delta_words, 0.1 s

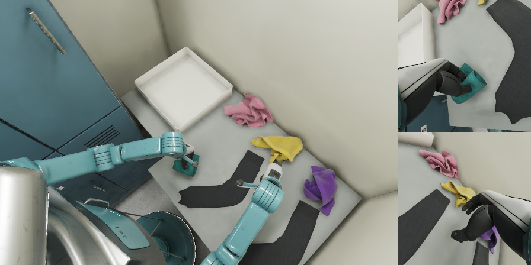R 192 841 201, 0 100 0, 58 0 82, 60, tips 15 9 124, 21 84 125, 4 84 125. L -116 876 268, -18 88 -43, -33 -47 -82, 7, tips 15 -43 124, 21 -65 125, 4 -65 125. Base. Camera 1744, -6 90 43, 100 7 0

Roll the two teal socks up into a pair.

R right 0 close 1t500500500i500500500m500501500 L right 2 away 2 tipnear 6 tipleft 2 close 7t503472487i499519493m500509497 B500500500
